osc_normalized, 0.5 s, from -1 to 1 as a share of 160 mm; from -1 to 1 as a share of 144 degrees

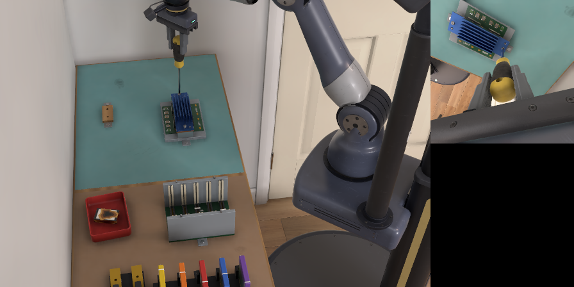R 616 18 218, 1 1 -100, 100 -9 1, 31. Base. Camera -256 1214 1245, 38 -61 -69, -85 -53 0

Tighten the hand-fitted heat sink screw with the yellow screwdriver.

[0.021, -0.001, -0.001, 0.003, 0.003, -0.395, 1.00, 0.000, 0.000, 0.000]
